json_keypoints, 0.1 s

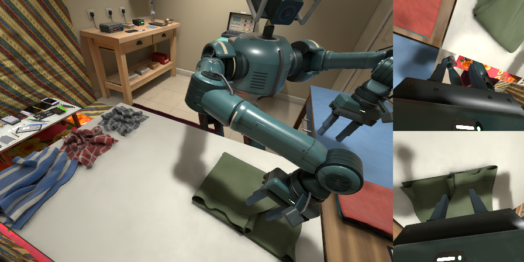R 525 -283 849, -28 -26 -92, -68 -63 38, 50. L 417 31 935, -10 -16 -98, -54 -82 19, 50. Base. Camera 687 -544 1275, -72 31 -62, 34 94 7
{"right": {"points": [558.4, -251.6, 959.9, 548.7, -261.3, 835.7, 501.6, -305.1, 862.3]}, "left": {"points": [429.0, 49.9, 1052.4, 398.2, 2.2, 941.0, 435.8, 60.1, 928.0]}, "base": [0.0, 0.0, 0.000]}

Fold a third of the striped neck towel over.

{"right": {"points": [547.6, -251.6, 984.1, 548.3, -254.6, 859.2, 506.7, -306.5, 879.6]}, "left": {"points": [428.6, 49.8, 1052.6, 397.8, 2.2, 941.1, 435.4, 60.0, 928.1]}, "base": [-0.1, -0.1, 0.000]}
